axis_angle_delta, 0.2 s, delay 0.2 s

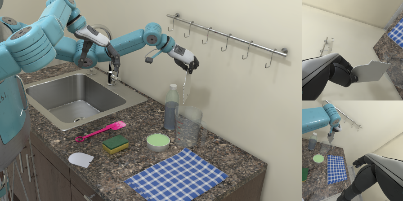R 406 60 453, 0 0 -100, 100 0 0, 96, tips 15 -12 123, 21 106 124, 4 106 125. L 716 344 333, 31 50 -81, -91 39 -10, 0, tips 14 -41 124, 20 -51 125, 1 -51 124. Camera 639 -1095 950, -4 88 -47, 100 7 4

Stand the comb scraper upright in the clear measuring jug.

right position: 0.0 0.0 -4.0
left position: 0.0 0.0 0.0; thumb: 0.4 -3.7 -2.2; index: -0.1 3.0 -1.8; middle: 0.4 1.3 -0.8
